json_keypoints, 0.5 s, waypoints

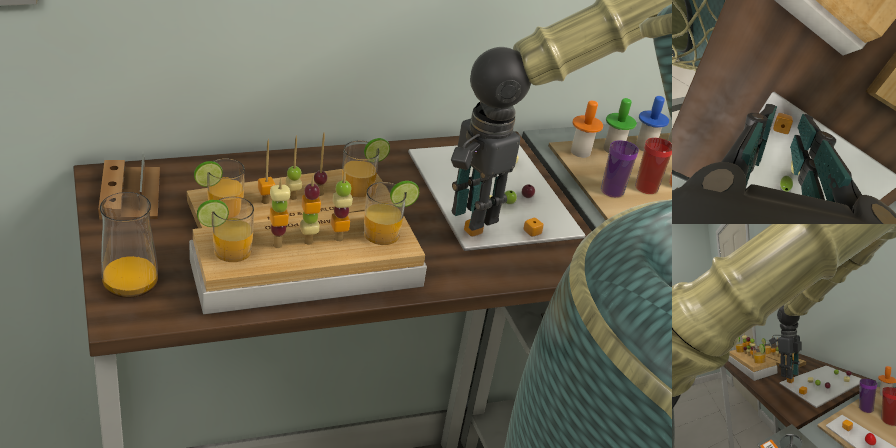R 557 -224 54, 0 0 -100, 100 -8 0, 32. Base. Camera -300 770 955, 62 -51 -59, -60 -80 7
{"arm": {"points": [557.5, -224.1, 173.9, 531.3, -221.7, 54.0, 582.9, -226.1, 53.8]}, "base": [0.0, 0.0, 0.000]}

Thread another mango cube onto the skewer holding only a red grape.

{"arm": {"points": [556.8, -224.4, 148.7, 530.6, -222.0, 28.8, 582.2, -226.2, 28.6]}, "base": [-0.1, 0.0, 0.000]}
